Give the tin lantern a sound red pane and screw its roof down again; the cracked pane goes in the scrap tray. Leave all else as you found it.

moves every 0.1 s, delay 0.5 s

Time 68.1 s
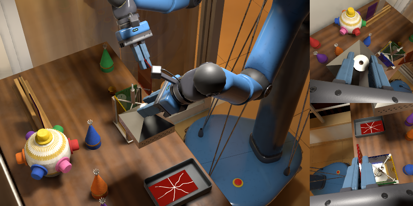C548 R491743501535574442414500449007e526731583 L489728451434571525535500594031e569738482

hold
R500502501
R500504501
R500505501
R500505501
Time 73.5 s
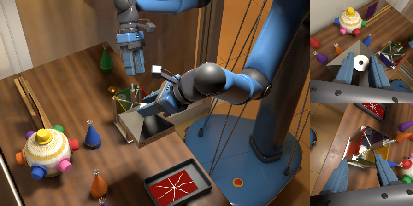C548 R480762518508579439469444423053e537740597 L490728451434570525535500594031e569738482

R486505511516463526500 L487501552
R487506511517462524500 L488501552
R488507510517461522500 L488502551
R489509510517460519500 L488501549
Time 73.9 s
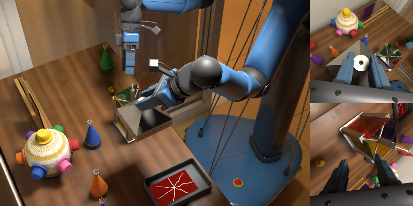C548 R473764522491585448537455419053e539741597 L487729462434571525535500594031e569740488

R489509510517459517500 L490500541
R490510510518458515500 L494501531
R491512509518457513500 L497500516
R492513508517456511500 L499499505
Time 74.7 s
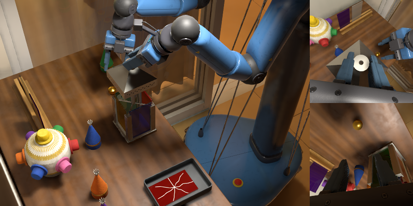C548 R463772531482595476596522514053e534738592 L478730498434571525535500594031e571744504

R497521507512454500500
R498521505510454498500
R499521505508454496500
R499519505507457495500
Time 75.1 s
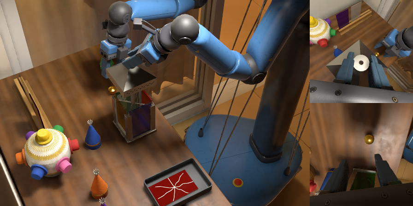C548 R460781534486598488555517582053e531736590 L477730498434571525535500594031e571743504

R499515504505466496500
R499510503503476497500
R499504502501488499500
R500501501
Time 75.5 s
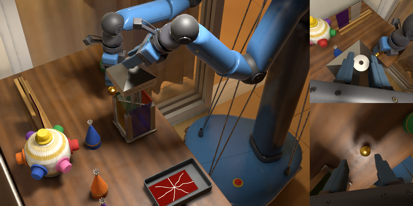C548 R459789536495600496497504600053e526732587 L477730498434571525535500594031e571743504

hold
R501499500500500500500
R501500500 L501501500
R501505500 L501511500
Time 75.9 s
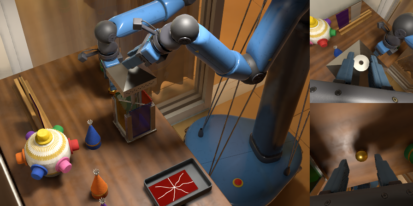C548 R458794538500600500460500592053e522730585 L477730498434571525535500594031e571743504

R501510500500500500490 L501521500
R500512499 L501528500
R500511499 L501530500
R500510500 L501529500
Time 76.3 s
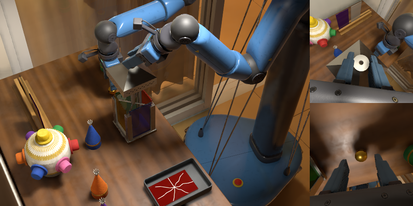C548 R458794538500600500460500592053e523730585 L478730498434571525535500594031e571744504

R500509500 L501526500
R500510500 L501520500
R501510500 L500515500
R501510501 L500514500
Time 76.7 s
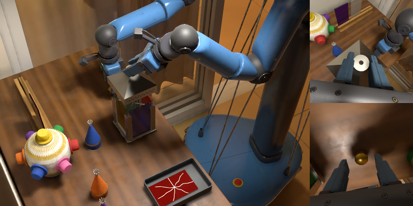C548 R458799538500600500460500592051e522729584 L478742498434570525535500594031e578746507

R500509500 L501513500
R500505500 L500510500
R500501500 L500507500
L501504500
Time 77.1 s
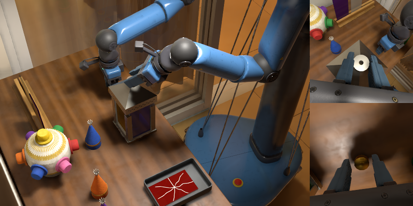C548 R458803538500600500460500592043e521729584 L478751498434570525535500594031e583747509

hold
L500500500
hold
R500500500500499500460 L500500500500501500527
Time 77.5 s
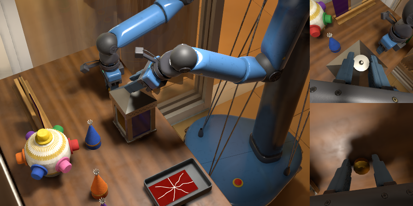C548 R458806538500600500460500592043e521728584 L478756498434570525535500594031e585747509

R500500500500499500460
R500500500500500500460
hold
R500499500500500500462
hold
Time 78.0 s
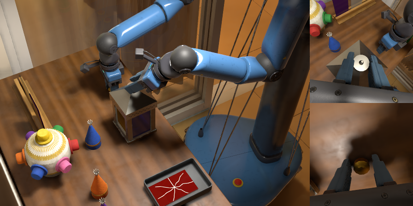C548 R458806538500600500460500592043e521728584 L478756498434570525536500593031e585747509

hold
hold
hold
hold
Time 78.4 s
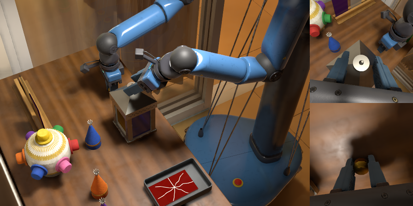C548 R458806538500600500460500592028e521728584 L478757498434570526536500593058e585747509

hold
R501488500 L507490498
R501474499499500500500 L515480494
R502460496498501501500 L521475489500498500500
R503449493497501503500 L524475483500496500500
R504443491497501504500 L524481470500491500500
R504442489497502504500 L524489459500487499500
R505443488497501504500 L523494454500485499500
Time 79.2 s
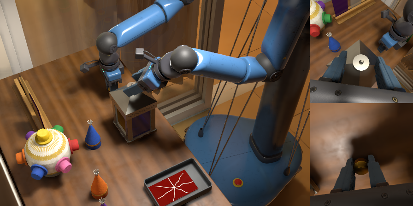C548 R458802538500600500460500592028e522729585 L480754498434570525536500593058e586747509

R506445487497500504500 L523495452500484500500
R508451482498498502500 L523495452500484500500
R512458475499496501500 L523495454499484500500
R516470470500493501500 L519497462499487499500
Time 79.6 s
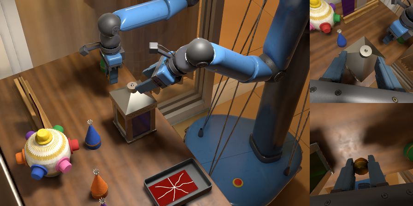C548 R460780534495600495461503592028e526732585 L490744487431570519527500596058e589747509

R518482466501491501500 L513498473500490499500
R519491465502490499500 L507498485
R519496467503489498500
R519498468504489496500
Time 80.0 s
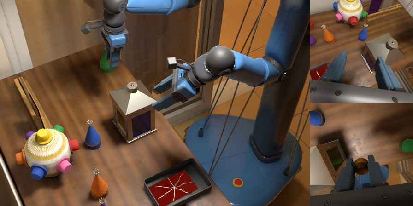C548 R463757527490599491460504591028e525729580 L500742467429570503504500600058e591747508

R519499469504490495500
R516499473504492495500
R513499479504493496500 L500500500
R508499489
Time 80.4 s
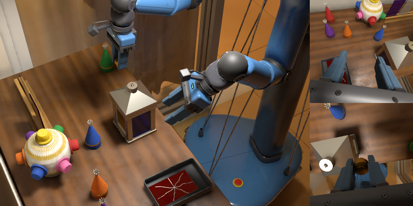C548 R471750513491599492447502585028e525723571 L505741457430571495492500600058e590747507

hold
R500499501500500500500
R500499501
hold
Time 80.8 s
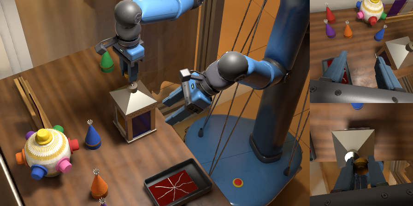C548 R478750500499600498436501577028e525715561 L505741457430571494492500600058e590747507

hold
R500501499
R500502499
R500504500
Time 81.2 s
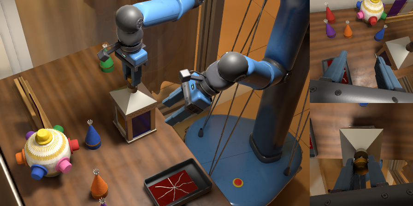C548 R480750498500600500434500575028e525714560 L505741457430571494492500600058e590747507

R500505500
R501505500
R501504500
hold
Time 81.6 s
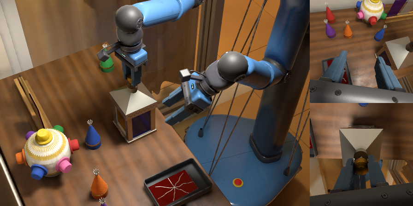C548 R480751498500600500434500575028e525714560 L505741457430571494492500600058e590747507

hold
R500501500500523499500
R500501500500546499500
R500501500500555500500
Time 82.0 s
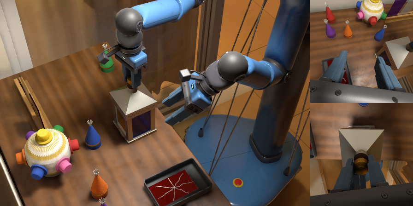C548 R480753498500600500434500575028e525715561 L505741457430571494492500600058e590747507

R500501500500555500500
R500501500500555500500
R500501500500555500500
R500501500500554500500
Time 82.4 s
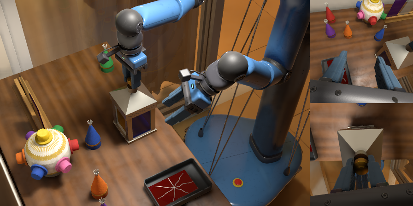C548 R480753498500600500454500589028e525715560 L505741457430571494492500600058e590747507

R500501500500555500500
R500501500500555500500
R500501500500555500500
R500501500500555500500
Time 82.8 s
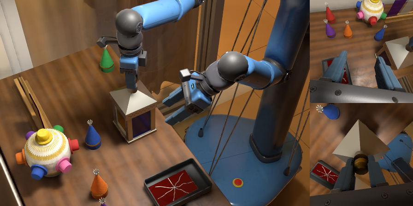C548 R480753498500600500535500594028e525715560 L505741457430571494492500600058e590747507

R500501500500555500500
R500501500500555500500
R501501500500555500500
R501501500500555500500
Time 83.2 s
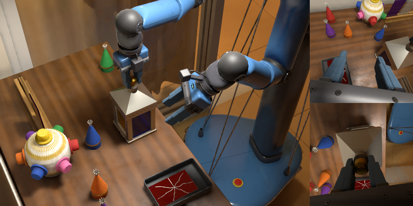C548 R480753498500600500593500537028e525715560 L505741457430571494492500600058e590747507

R501501500500554500500
R501501500500555500500
R501501500500555500500
R501501500500555500500
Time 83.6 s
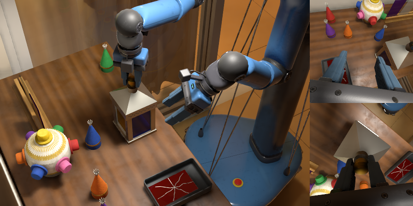C548 R479753498500600500590500456028e525715560 L505741457430571494492500600058e590747507

R501501500500554500500
R501501500500555500500
R501501500500555500500
R501501500500555500500
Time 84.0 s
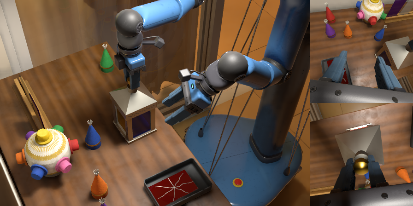C548 R479753498500600500518500402028e525715560 L505741457430571494492500600058e590747507

R501501500500554500500
R501501500500555500500
R501501500500555500500
R501501500500555500500
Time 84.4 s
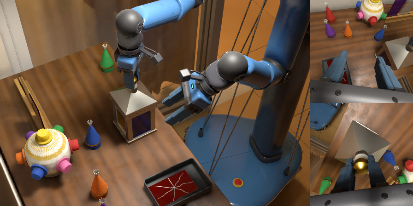C548 R479753498500600500447500415028e525715560 L505741457430571494492500600058e590747507

R501501500500551500500
R501501500500532500500
hold
hold
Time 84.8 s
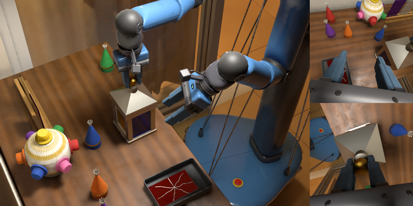C548 R479753498500600500402500482028e525715560 L505741457430571494492500600058e590747507

hold
R501501500500500500510
hold
hold
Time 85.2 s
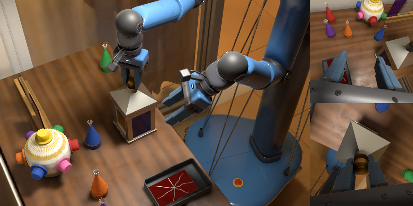C548 R480753498500600500408500540028e525715560 L505741457430571494492500600058e590747507

hold
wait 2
R499499500500487500500
R499499500500465500500
R500500500500451500500
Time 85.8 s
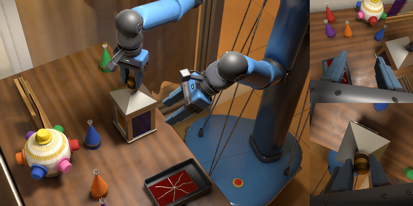C548 R480754498500600500408500540038e525715561 L505741457430571494492500600058e590747507

R500500500500446500500
R500500500500445500500
R500499500500445500500
R501500500500445500500
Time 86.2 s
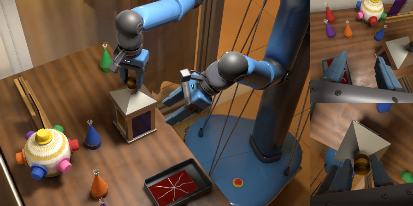C548 R480754498500600500401500516038e525715560 L505741457430571494492500600058e590747507

R500500500500446500500
R500500501500446500500
R500499501500445500500
R500499500500445500500
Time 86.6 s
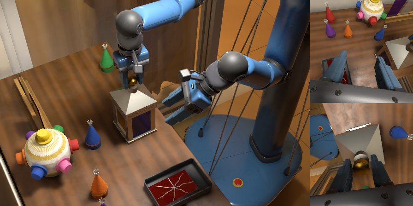C548 R479754498500600500421500438038e525715560 L505741457430571494492500600058e590747507

R500499500500446500500
R500500500500446500500
R500500500501445500500
R500500500500445500500
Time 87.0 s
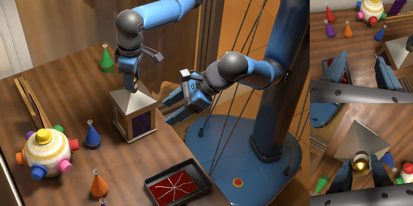C548 R480754498500600500493500400038e525715561 L505741457430571494492500600058e590747507

R501500500500445500500
R501500500500446500500
R500499500500446500500
R500499500500445500500
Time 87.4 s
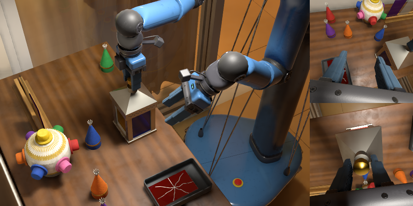C548 R479754498500600500569500428038e525715561 L505741457430571494492500600058e590747507

R500500500500445500500
R500500500500446500500
R500500501500446500500
R501500501500445500500
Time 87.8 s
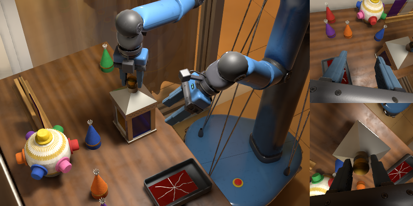C548 R479754498500600500600500502038e525715561 L505741457430571494492500600058e590747507

R501500500500445500500
R500500500499446500500
R500499500499446500500
R500500500500445500500
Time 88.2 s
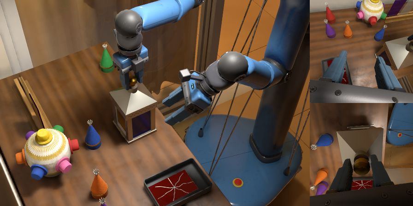C548 R479754498501600500566500576038e525715560 L505741457430571494492500600058e590747507

R500500500500445501500
R500500500500458500500
R501499500500480500500
hold
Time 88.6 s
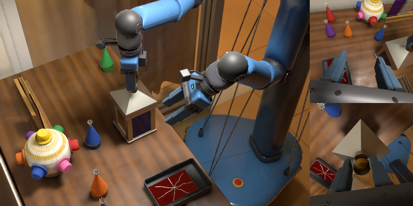C548 R480754498501600500488500599038e525715561 L505741457430571494492500600058e590747507

R500500501
R500500501500500500461
hold
hold
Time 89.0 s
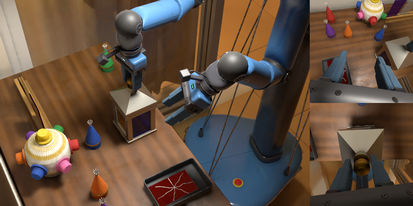C548 R480754498500600500434500576038e525714560 L505741457430571494492500600058e590747507

hold
hold
hold
R500500500500513500500
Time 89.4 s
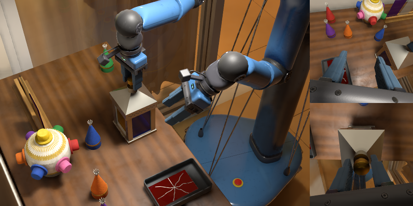C548 R480754498500600500434500575033e525715560 L505741457430571494492500600058e590747507

R500500500500535500500
R500500500500550500500
R500500500500554500500
R500500500500554500500
R500500500500554500500
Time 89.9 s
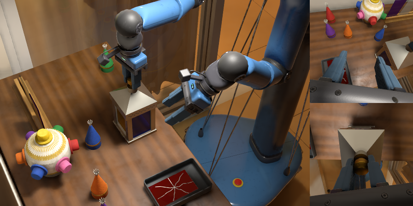C548 R480754498500600500436500577028e525715560 L505741457430571494492500600058e590747507

R500500500500555500500
R500500500500555500500
R500500500500555500500
R500500500500554500500
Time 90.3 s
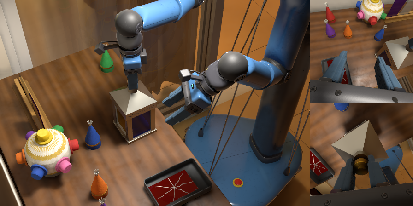C548 R480754498500600500504500600028e525715561 L505741457430571494492500600058e590747507

R500500500500554500500
R500500500500555500500
R500500500500555500500
R500500500500555500500
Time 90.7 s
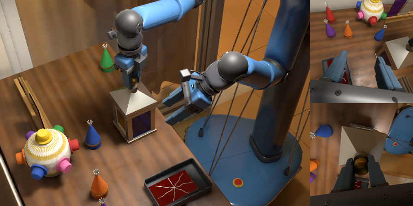C548 R480754498500600500577500564028e525715561 L505741457430571494492500600058e590747507

R500500500500555500500
R500500500500555500500
R500500500500554500500
R501500500500554500500
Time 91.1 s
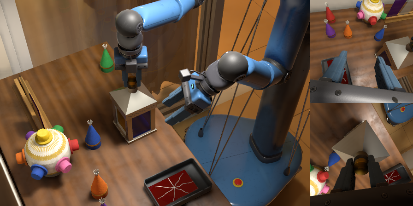C548 R479754498500600500597500476028e525715561 L505741457430571494492500600058e590747507

R501500500500555500500
R501500500500555500500
R501500500500554500500
R501500500500554500500
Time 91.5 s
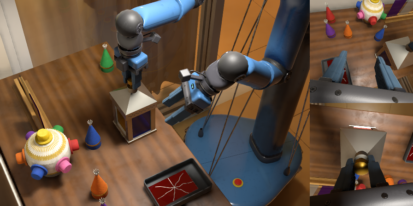C548 R479754498500600500556500417028e525715561 L505741457430571494492500600058e590747507

R501500500500555500500
R501500500500555500500
R501500500500555500500
R501500500500555500500
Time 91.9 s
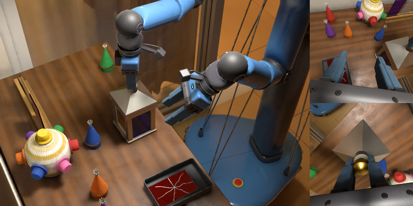C548 R479754498500600500476500403028e525715560 L505741457430571494492500600058e590747507

R500500500500555500500
R500500499500554500500
R500500499500542500500
R500500499500520500500
